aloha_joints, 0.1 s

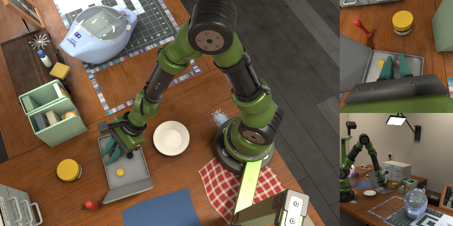R joints 10 26 19 138 106 29 13, 355 154 787, 37 54 -75, 82 -57 0, 20. Camera 115 317 1649, 13 -36 -92, -95 -32 -1
[0.173, 0.448, 0.324, 2.400, 1.841, 0.502, 0.228, 0.22]

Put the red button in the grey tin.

[0.151, 0.491, 0.296, 2.397, 1.906, 0.525, 0.135, 0.13]
